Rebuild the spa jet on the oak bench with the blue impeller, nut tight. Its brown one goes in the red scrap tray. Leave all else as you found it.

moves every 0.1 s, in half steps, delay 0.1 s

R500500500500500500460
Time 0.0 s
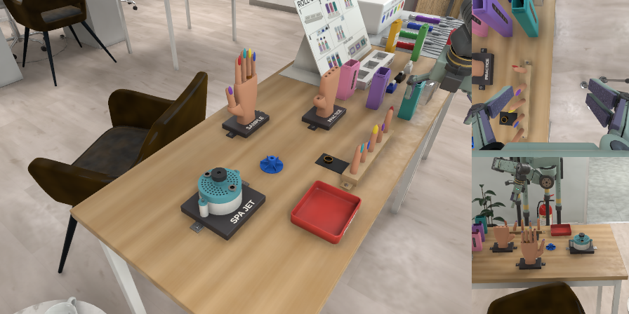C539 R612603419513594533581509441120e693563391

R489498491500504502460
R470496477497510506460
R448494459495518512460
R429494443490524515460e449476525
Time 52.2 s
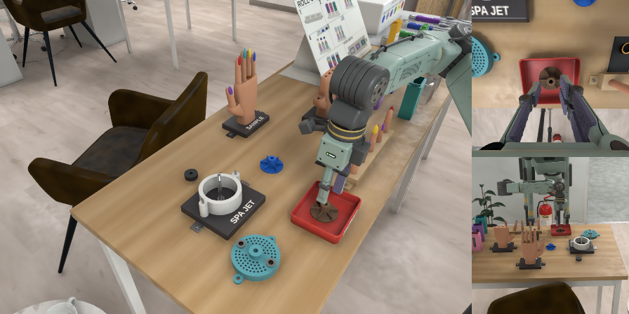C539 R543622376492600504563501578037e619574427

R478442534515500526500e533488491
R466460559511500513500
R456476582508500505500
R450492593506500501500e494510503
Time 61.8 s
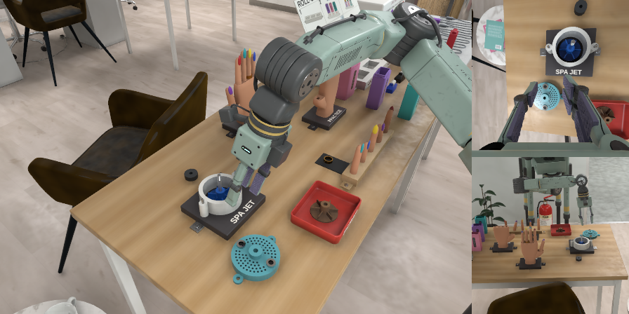C539 R500609360471596504560515578046e582562420

R523554450e482506498
R511542471498498500500
R503522488
hold
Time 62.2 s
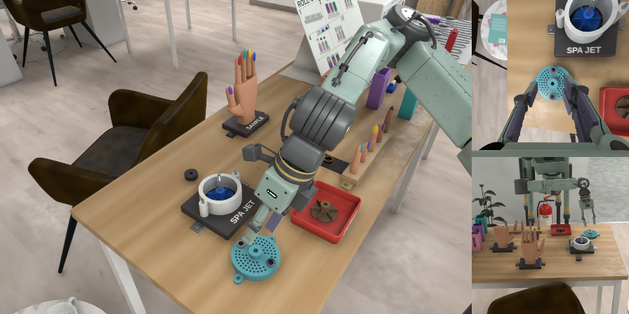C539 R506620348467595503559518578046e579563420

R500500500500500500500
hold
R500502500500500498496
R498512500497500486500
R494522499497500472500
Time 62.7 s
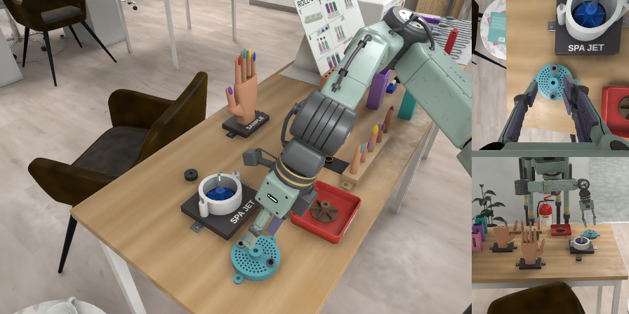C539 R506621348468595503559518578044e578563420

R492528499497500466500
R494528499497500468500
R496530502497500474500e461510484
R498530502498500480500
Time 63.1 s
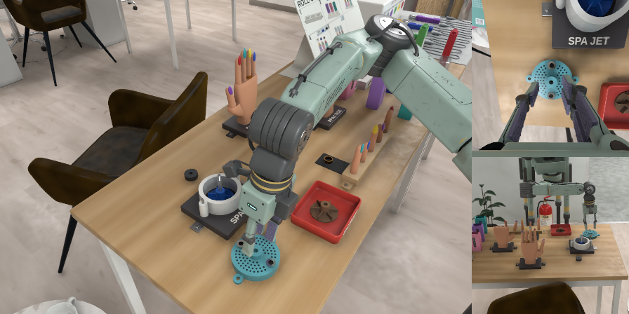C539 R505626348491600501562505578042e569566417

R498530500
R500528500
R500516500500500500500
hold
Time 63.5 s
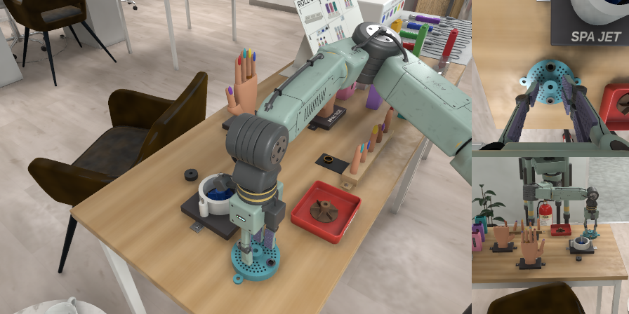C539 R505633348500600500562500578042e565569416

hold
hold
R500500500500500500460
R500500500500500500460
R500500500500500500460
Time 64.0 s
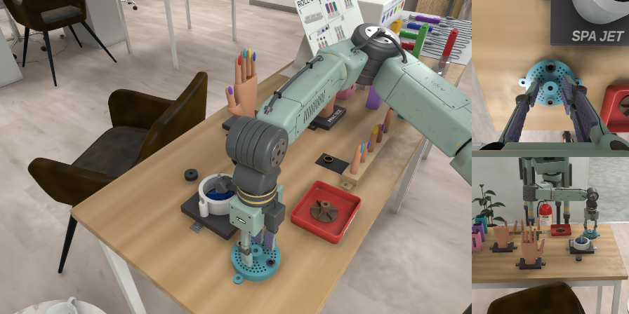C539 R504634348500600500562500578040e564569416

R500500500500500500462
hold
hold
hold
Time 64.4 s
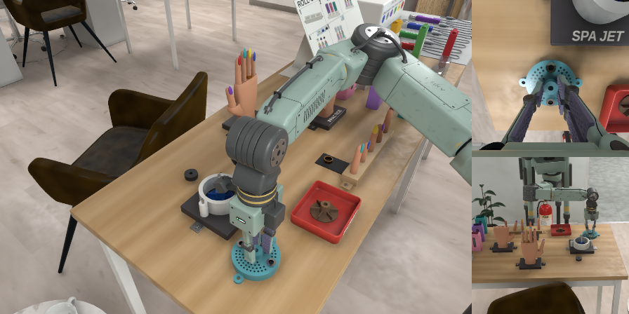C539 R504634348500600500562500578024e564569416

hold
R500488500
R500470500
R500446500e507470493
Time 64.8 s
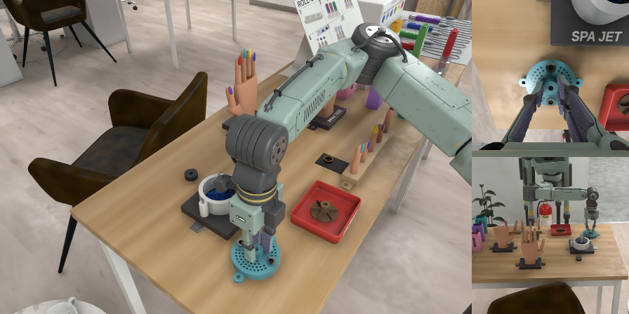C539 R504631348500600500562500578024e565568415

R500422500e509458489
R497410506e509460489
R492410519e511466491
R482428542e514478497
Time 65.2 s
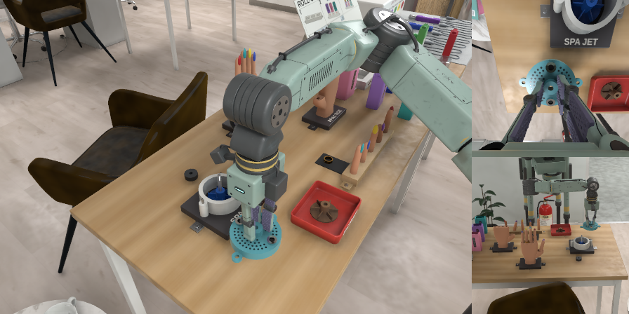C539 R504615349500600500562500578023e567562414

R469456567e516496506
R462482583e513508511
R459496586e509512511
R459500588e507512509
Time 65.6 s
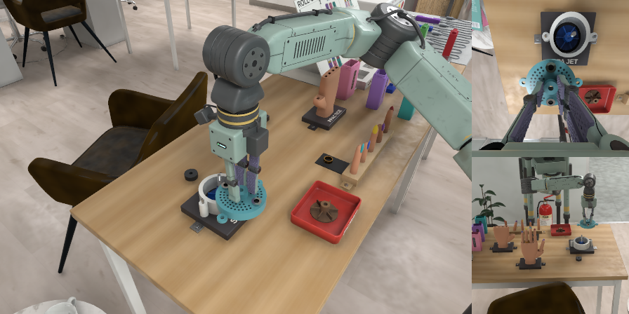C539 R497606364501600499562500578023e570560415

R459502588e503514506
R466504575e500512504
R474512554
R485518533
